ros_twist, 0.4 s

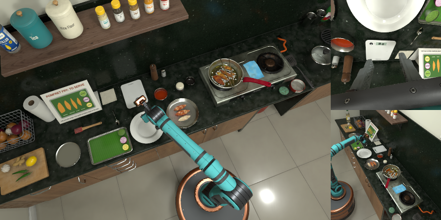R 627 320 235, 50 26 -83, -46 89 -1, 51. Base. Camera 76 264 1498, 39 -5 -92, -25 -97 -6

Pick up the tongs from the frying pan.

twist: {linear: {x: 0.016, y: -0.299, z: 0.026}, angular: {x: 0.02, y: -0.04, z: -0.30}}
gripper: {position: 0.051}
cmd_vel: {linear: {x: 0.000, y: 0.000}, angular: {z: 0.000}}
